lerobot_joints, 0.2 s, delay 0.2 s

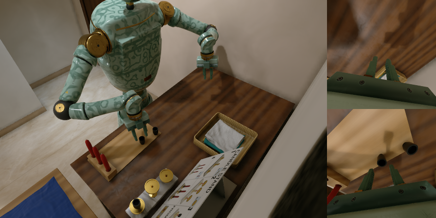R joints 28 57 -40 128 82 -113 107, 391 -291 82, 20 -6 -98, 31 95 1, 44. L joints 60 46 -55 124 109 -132 50, 437 206 179, 19 1 -98, 87 46 18, 24. Torso joints 313. Base. Camera 897 -651 897, -48 50 -72, 74 67 -2
{"right_j1.pos": 28.4, "right_j2.pos": 57.2, "right_j3.pos": -40.1, "right_j4.pos": 128.0, "right_j5.pos": 81.9, "right_j6.pos": -112.9, "right_j7.pos": 107.4, "right_grip.pos": 40, "left_j1.pos": 60.2, "left_j2.pos": 45.8, "left_j3.pos": -55.0, "left_j4.pos": 124.4, "left_j5.pos": 108.7, "left_j6.pos": -131.6, "left_j7.pos": 50.0, "left_grip.pos": 22, "t1.pos": 312.5, "forward.pos": 0.0, "left.pos": 0.0, "turn_left.pos": 0.0}

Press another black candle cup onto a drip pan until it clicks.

{"right_j1.pos": 27.1, "right_j2.pos": 56.8, "right_j3.pos": -40.6, "right_j4.pos": 127.9, "right_j5.pos": 80.0, "right_j6.pos": -111.9, "right_j7.pos": 107.2, "right_grip.pos": 40, "left_j1.pos": 60.2, "left_j2.pos": 45.8, "left_j3.pos": -55.0, "left_j4.pos": 124.4, "left_j5.pos": 108.7, "left_j6.pos": -131.6, "left_j7.pos": 50.0, "left_grip.pos": 22, "t1.pos": 312.5, "forward.pos": 0.0, "left.pos": 0.0, "turn_left.pos": 0.0}
